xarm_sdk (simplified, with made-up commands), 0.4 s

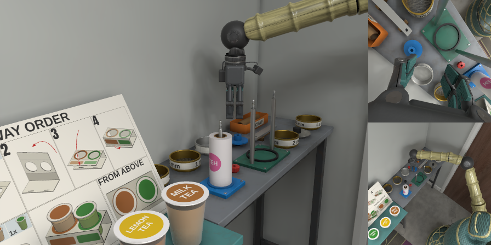R 890 -103 144, 0 1 -100, -65 76 1, 68. Camera 167 714 462, 73 -61 -31, -65 -76 -4
arm.set_servo_cartesian([889.7, -103.3, 144.4, 179.6, 0.1, -139.5])
arm.set_gripper_position(517)

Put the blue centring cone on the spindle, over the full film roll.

arm.set_servo_cartesian([924.7, -157.0, 85.4, 180.0, 0.1, -139.4])
